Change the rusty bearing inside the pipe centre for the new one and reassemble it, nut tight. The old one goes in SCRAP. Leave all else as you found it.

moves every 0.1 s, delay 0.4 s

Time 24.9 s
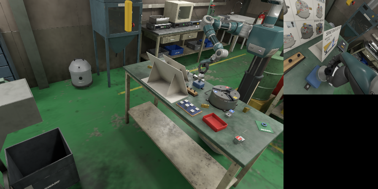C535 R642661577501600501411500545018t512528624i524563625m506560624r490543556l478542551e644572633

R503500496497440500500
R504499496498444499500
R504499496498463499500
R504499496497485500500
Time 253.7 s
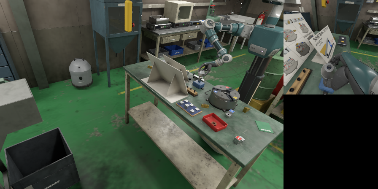C535 R642665577454585473449500586048t517514624i524577626m507577625r490543556l478542551e647581624

R502503497500511500500
R502502498500511500500
R503502498500510500500t502531493i498484497
R503502499500510500500
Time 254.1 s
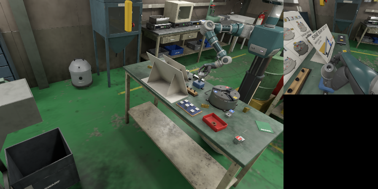C535 R642668577452585476455500589048t516514624i524577626m507577625r490543556l478542551e647583622

R502501499500511500500
R502501499500511500500
R501501498500511500500
R501501498500511500500
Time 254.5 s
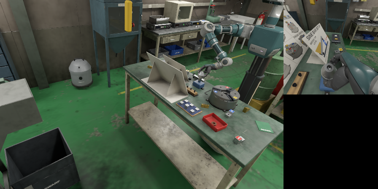C535 R643669577449585484469500595048t516514624i524577626m507577625r490543556l478542551e647586619

R502501498500511500500
R502500498500508500500
R502500499500504500500
hold
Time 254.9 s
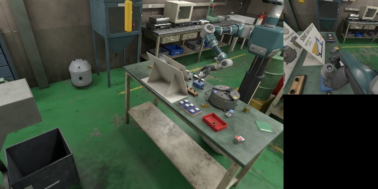C535 R642669577447585492485500599048t515514624i524577626m507577625r490543556l478542551e647589617

hold
R502501500500495500500t503533492i498483497m499483495
R501503500500490500500t503534491i498483496
R501504500500489500500
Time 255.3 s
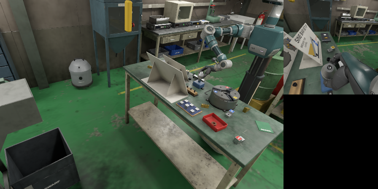C535 R643670577447585497494500600048t515514624i524577626m507577625r490543556l478542551e647590616

R501504501500488500500t501533491m500483495
R501504501500488500500
R501504501500488500500
R501505500500488500500t499533492
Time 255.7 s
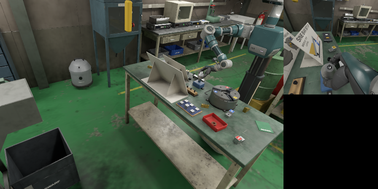C535 R643670577448585492485500599048t517514624i524577625m506577625r490543556l478542551e647589617

R500505500500489500500e500495502
R500505500500493500500
hold
Rt497533492
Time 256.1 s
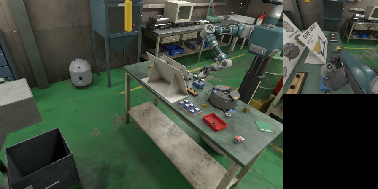C535 R643671577449585483469500595048t518514624i524577625m506576625r490543556l478542551e647588619

hold
Rt497526495i498487498m500488497
R501504499500499499500t499509499i499496499m500496499
R501502499t500499500i500501500m500501500
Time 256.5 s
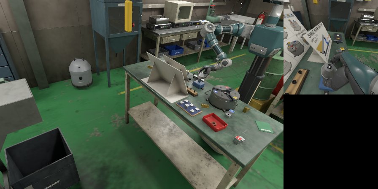C535 R643671577450584479461500592048t518514624i524577625m506577625r490543556l478542551e647586620

R501501499t500499500i500501500
R501499499t500498500i500501500m500501500
Rt500498500i500502500m500501500
R501496500t500495500i500505500m500505500r500499501l500499501
R501488500t498493500i500508500m500509500r500499502l500500503
R501477500t498496500i500505500m500507500r500498506l500499504
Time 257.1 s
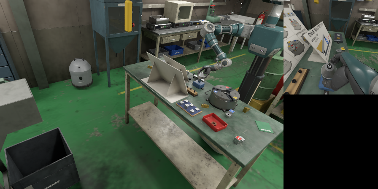C535 R642672577452585479460500592052t518512624i524580625m506579625r490543556l478542551e647586620

R501465499t498499500m500503500r500499504l501497504
R502460502501500500500t498500500l501498505
R508473516504497495500r500500502
R513492531506494489500
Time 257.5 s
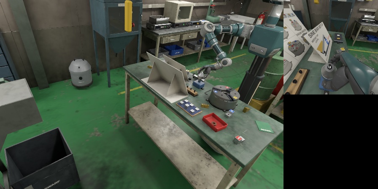C535 R643668577452585479460500592065t517507624i524586625m507586625r490542557l478542553e647583621

R509513541509491485500t500501500r500500502l500500502
R499527543511488482500r500500502
R486535538511488482500r500500502e508515546
R477537532510489483500r500500502l501500500e510527546
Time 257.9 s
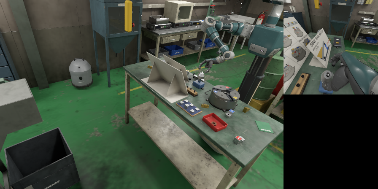C535 R645656581456588480457499590066t515506624i524587625m507587625r490541562l478539558e647574631

R472535525509490485500e509531536
R471530519508492488500
R477522512506494492500e505519512
R484514506503496495500
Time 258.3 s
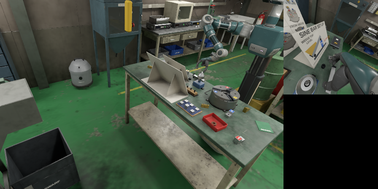C535 R642668599482598490443498582066t515507624i524587625m507587625r490541564l478539560e650580650

R492507503
R498502500
hold
hold
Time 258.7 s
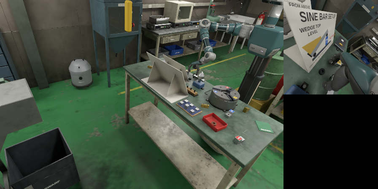C535 R630681606500600500434500575066t515507624i524587625m507587625r490541565l479539560e652588656

hold
R501508500t500505500i500494500m500495500
R500517499
R500522499t500505500i500495500m500495500
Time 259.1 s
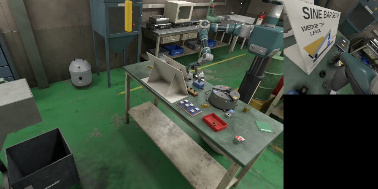C535 R630681606500600500434500575066t515507624i524587625m507587625r490541565l479539560e651588656

R501521499t500504500i500496500m500495500
R502517500t500504500m500495500
R502514500t500503500m500498500
R501508500t500514498i499493499m500494498r500500499l500500498
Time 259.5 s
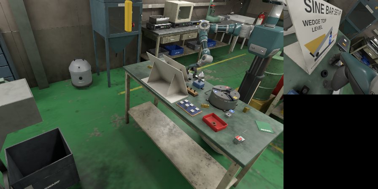C535 R629687606500600500434500575056t515511624i524581625m506582625r490541565l479539560e651591654

Rt500503500i500498500m500498500r500500501l500500499
Rt500498500i500501500m500501500l500500501
Rm500503501l500500501
hold
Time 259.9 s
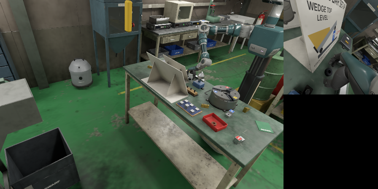C535 R629694606500600500434500575044t515518624i523577625m506577625r490541565l479539559e651595652

hold
Rt500503500i500498500m500498500
Rt500505500i500496500m500495500
R502500500t500505500i500496500
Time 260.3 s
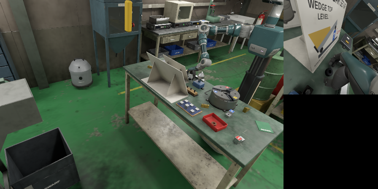C535 R629694606500600500434500575046t515517624i524577625m506578625r490541566l479539560e651595652

Rt500504500i500496500m500495500
R502499500501500500500t500503500i500496500m500495500
Rt500503500i500496500m500495500
R501499499t500503500i500496500m500495500
Rt499503500i500496500m500495500
Rt499503500i500496500m500495500
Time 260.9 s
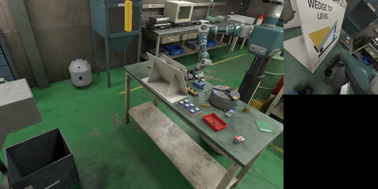C535 R629694606500600500434500575035t515522624i523572625m506572625r490541566l479539560e651595652

Rt500504500i500496500m500495500
Rt500499500i500496500m499500500
Ri500496500m500501499
Ri500496500
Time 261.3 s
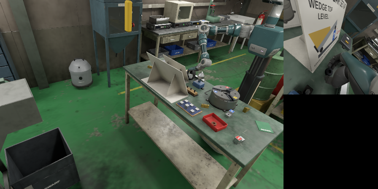C535 R629694606500600500434500575026t515525624i523567625m506566625r490541566l479539560e651595651

Ri500498500
Rt500506499m500498500r500500499
Rt501509498m500497499r500500497l500500497
Rl501500497
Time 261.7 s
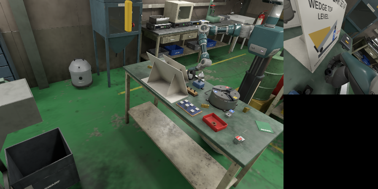C535 R629694606500600500434500575024t515525624i524563625m506565625r490541566l479539560e651595651

R501497500t501507499i499497499m500497499r500500497
R501493500t501507499i499495498m500496499r500500497l501501498
R501484499t501509499i499494498m500495499l500500498
R502475498500498500500t501509498r500500497l500500498
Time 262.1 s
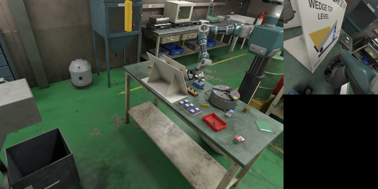C535 R629694606500600500434500575022t515527624i524563626m506564625r490541564l479539557e651595651

R504465493500489500500t501510498l500500498
R506459487500479500500t501511497m499495498r500500497l500501498
R507459482499472500500t501512497i499494498m499494498l500501498e508482522
R508463480499467500500t501514496i499493498m500493497r500501498l500501498e510487524
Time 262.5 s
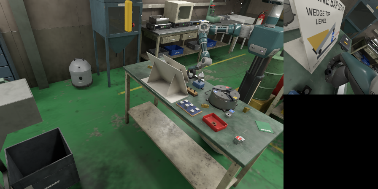C535 R629688606500600500433500574021t515527624i524562625m507564625r490541561l479539555e651592654

R508465480500465500500e511485522
R509466479500465500500r499501499l500501499e511483521
R509468479500466500500r499501499e512485521
R509470479499466500500
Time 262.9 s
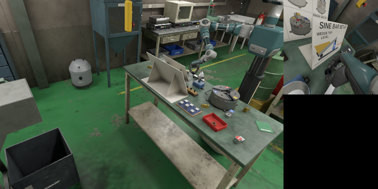C535 R632671600500600500410500544020t515527624i524562625m506563625r490541558l478541552e654584662

R509475479499465499500e515497523
R508479480500465499500
R508486480500465500500
R509493479499466500500
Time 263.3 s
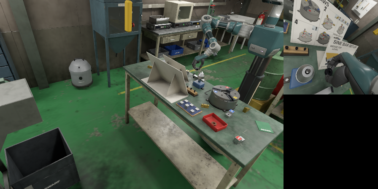C535 R636656590500600500401500488020t515527624i524562625m507563625r490542557l478542551e658578670

R509501480499468500500
R508506482499471500500
R506508486499478500500e499505500
R505507490500485500500e498506498
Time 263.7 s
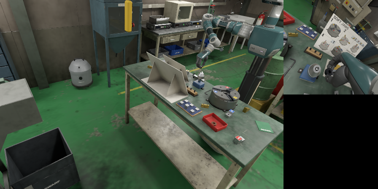C535 R639651583500600500416500446020t515527624i524562625m507563625r490542557l478542551e662577675

R504504495500492500500t500511497i499494498m499495498r500501499
Rt500509498i499495499
hold
hold
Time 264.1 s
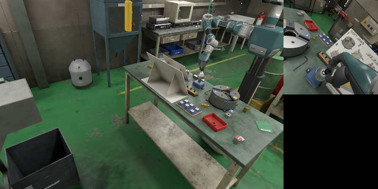C535 R641654577500600500439500421020t515527624i524562625m507563625r490542557l478542551e661578674

R501501499m500496499
R501503499
R501506499
R502508500
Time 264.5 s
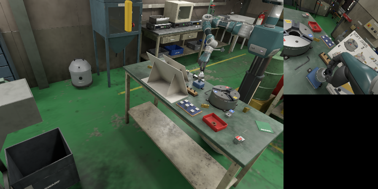C535 R642654576500600500441500420021t515527624i524562625m506563625r490543556l478542551e661578674

R502507500
R501506500
R501504499
R501504500500504500500
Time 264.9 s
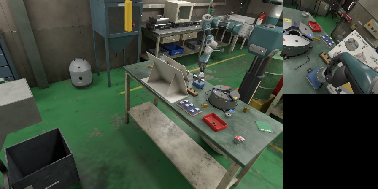C535 R642657576500600500441500420021t515527624i524562625m506564625r490543556l478542551e660579674

R501505500501521500500t501512497i499495498m500495498
R501504500501540500500t501514497i499494498m500494498
R501503500501552500500
R501503500501556500500
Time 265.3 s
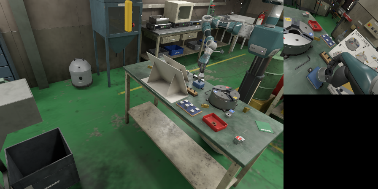C535 R642658576500600499439499421021t515527624i524561625m506563625r490543556l478542551e660580673

R501503500501558500500
R501503501501558501500
R502502501502558501500e485512451
R502503501502557500500e488498451
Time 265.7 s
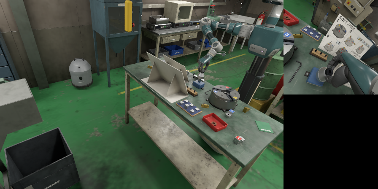C535 R641658576500600499401500486020t513527624i524561625m506563625r490543556l478542551e653585661

R502503501502557500500t504514496e491484451
R503502501502558500500
R503502500502558500500
R502502501501557500500
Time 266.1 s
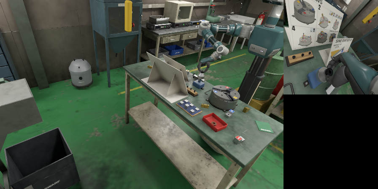C535 R641659576500600499417501556020t513527624i524561625m506563625r490543556l478542551e648589640

R502502500501557500500
R503502500501558500500
R503502500501558500500e498470493
R503502499500558500500
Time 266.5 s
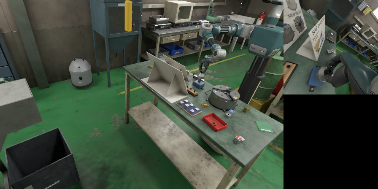C535 R641659577500600500485500599020t515528624i524562625m506563625r490543556l478542551e647590629

R502499499500559501500
R502500500500558500500t501512497i498491497m500493497e501497524
R502501500500557500500
R502500499500557500500e506505539
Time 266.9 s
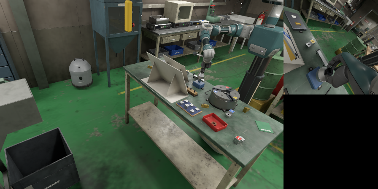C535 R642659577499600501563500578020t515528624i524563626m506563625r490543556l478542551e646585628

R502500499500557500500
R501500499500557500500
R501500499500557501500
R501500499500557501500
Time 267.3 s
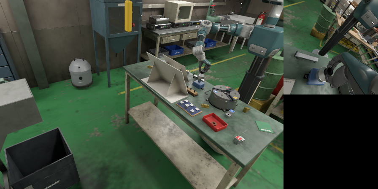C535 R642659577500600500600500505020t515527624i524562625m506563625r490543556l478542551e648585641

R501500499500554500500
R501500499500550500500
R501500499500539500500t501512497i499493498m500495498e513489521
R501500499500520500500t501513497i499492498m500494498
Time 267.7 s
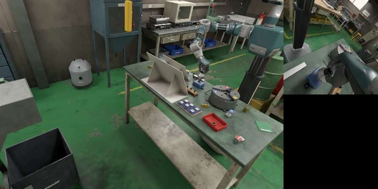C535 R642659576500600500563500422020t515527624i524562625m506563625r490543556l478542551e653585661

R501500498500506500500t501508498i499494498m500496498
Rt501509498
Rt501511497
R501500500t501506499i499497499m500498499
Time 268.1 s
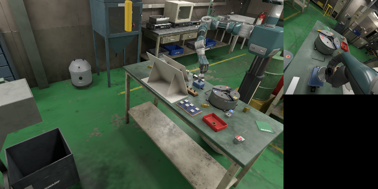C535 R642659576501600500524500403020t515527624i524562625m506563625r490543556l478542551e658581670

Rt500501500i500499500m500500501
R501500500500498501500t500499500i500501500m500501500
R501500500500494500500t500498500i500501500m500501500
R501500500500483500500t500498500i500502500m500502500e496511495
R501500500500464500500t500497500i500502500m500503500
R502500500500448500500i500504500m500504500
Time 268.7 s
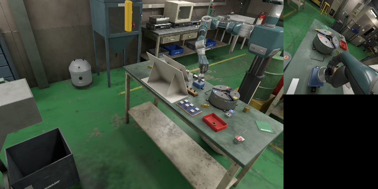C535 R642659576500600500525500403023t515525624i524563625m506564625r490543556l478542551e658581670

R502499499499441499500
R502499498499439499500i500502500m500502500r500500501
R502499499500439500500i500503500m500502500r500499502l500500503
R502500500500439500500r500498506l500499503e487498449
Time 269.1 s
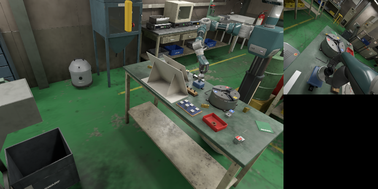C535 R642659577500600500566500425029t515523624i524566625m506567625r490543556l478542551e654586663

R501499500500439500500t500501500r500499504l501498506
R501499500500439500500i499501500m500501500l500499503e494491457
R501500500500439501500r500498503l500500503
R501500500500439501500r500498503l500500502
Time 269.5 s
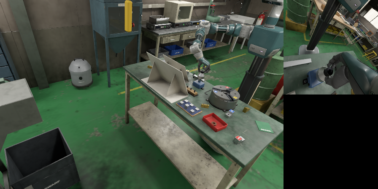C535 R642659576501600499600499503033t514522624i524570625m506570625r490541559l478541553e648588642

R501500500500439501500r500499503
R500499500500439501500e500483483
R500499499500439501500r500501502l501500501
R501499499500440500500
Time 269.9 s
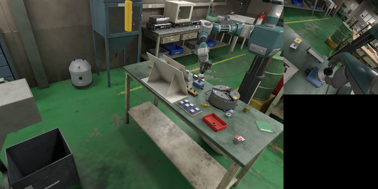C535 R642659576501600499560500580033t515523624i523571625m506571625r490539563l478540558e646584627

R502500500500440500500l501499501e502482508
R502500500500440500500
R502499500499440500500
R502499499499440499500e504493541
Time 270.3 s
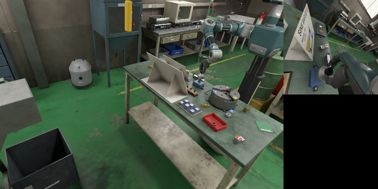C535 R642659576500600500476500597033t515523624i523571625m506571625r490540566l479540559e647577624

R502500500500439499500e507504555
R501501500499440500500e513513564
R501500500499441500500e519515567
R501499499499443500500
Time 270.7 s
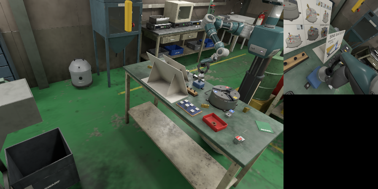C535 R642659576500600500409500542033t515523624i523571625m506571625r490540566l479539560e648571635

R501499499498446500500
R501500499498450500500
R500499500498467500500
R498499500499487500500
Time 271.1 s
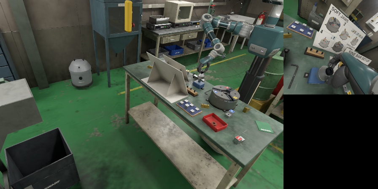C535 R642659577501600501409501458033t515523624i523571625m506571625r490540566l479539560e654575661

R499500499
R501500499500500500500
hold
Rt500501500i500499500m500499500
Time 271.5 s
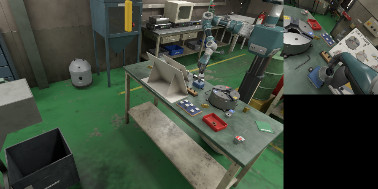C535 R642659577500600500440500420033t515523624i523571625m506571625r490540566l479539560e658572669

Rt500505500i500495500m500496500
hold
R501500499500501500500t500504500i500495500m500496500e502507505
Rt500499500i500495500m500496500
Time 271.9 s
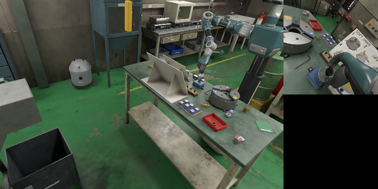C535 R642659576500600500441500420032t515523624i523571625m506570625r490540566l479539560e658572669

R501500500500503500500i500495500m500496500
R501499499500508500500t500501500i500499500m500501500e500509502
R502500499501523500500t501508499i500498499m500499499r500500499l500500499e497524499
R502500500501542500500t501513497i499496498m500496498r500500497l500500497
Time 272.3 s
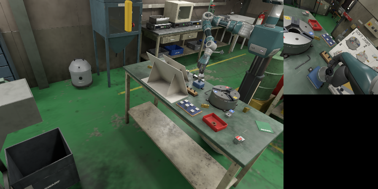C535 R642660576500600500440500420024t515526624i523564626m506566625r490540566l479539560e659574670

R501500500501554501500t502515496i499493498m500494498
R500499499501559502500t502512497r500500497l501500497
R500499499501560501500t502512497i499491498m500493498r500500497e478507445
R500499500501561501500t502513497r500500497l501501498
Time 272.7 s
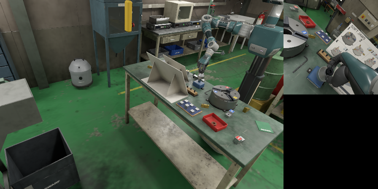C535 R642660577501600500411501453021t514529624i524564625m506565625r490540564l479539558e657581668

R501499500502561501500r500500497l500500498e487507447
R502500500502561500500t503514496i498493498r500500497l500500498e490492448
R502500500502561500500
R502499500501561500500r500501498l500501498
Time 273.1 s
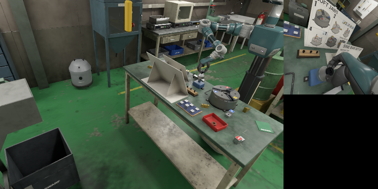C535 R642660576500600499408500538020t514528624i524562625m506564625r490540561l479540555e649586646

R501499500501561500500
R501499500501561500500
R502499499501561501500i499492497r499501499l500501499
R502499500501560501500e498471494
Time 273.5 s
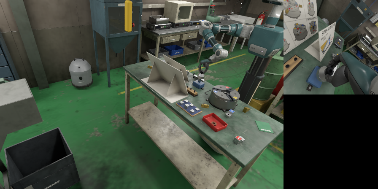C535 R642660576500600500461500592020t515529624i524563626m506565625r490540558l479540553e646587630

R502499500500560501500
R501499499500561501500t500514496r500502499l500501499e500483515
R502499500500561500500
R502499500500560500500
